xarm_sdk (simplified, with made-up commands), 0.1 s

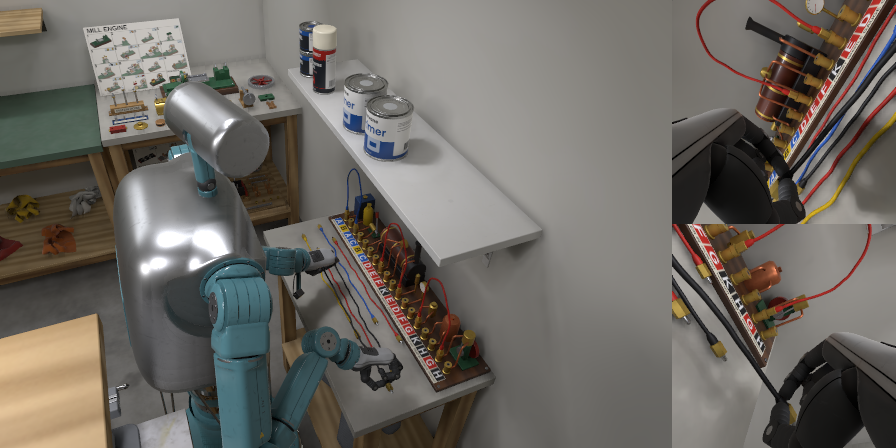R 373 -288 66, 23 -42 -88, 97 -1 26, 0, tips 18 36 106, 19 56 108, 7 44 65. L 369 128 65, 21 42 -88, -96 -6 -26, 0, tips 18 -36 106, 19 -56 108, 6 -44 65. Base. Camera -25 -841 1131, 31 70 -65, 92 -38 3
right.set_servo_cartesian([372.8, -287.8, 65.6, 163.6, 24.0, 82.7])
right.set_gripper_position(0)
right.move_thumb(17.6, 35.7, 106.0)
right.move_index(19.1, 56.2, 108.0)
right.move_middle(6.5, 43.7, 65.3)
left.set_servo_cartesian([369.1, 128.0, 65.4, -163.6, 23.0, -79.8])
left.set_gripper_position(0)
left.move_thumb(17.8, -35.6, 105.9)
left.move_index(19.2, -56.0, 108.1)
left.move_middle(6.4, -44.0, 65.1)
base.move(0.0, 0.0, 0.0)

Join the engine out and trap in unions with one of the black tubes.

right.set_servo_cartesian([373.9, -287.7, 67.7, 162.8, 23.9, 82.3])
right.set_gripper_position(1)
right.move_thumb(17.9, 37.7, 105.4)
right.move_index(19.5, 53.4, 106.7)
right.move_middle(6.5, 43.7, 66.0)
left.set_servo_cartesian([370.3, 128.4, 67.5, -162.8, 23.0, -79.4])
left.move_thumb(18.0, -38.1, 105.3)
left.move_index(19.6, -53.0, 106.6)
left.move_middle(6.4, -44.0, 64.9)
base.move(-0.1, -0.2, 0.0)
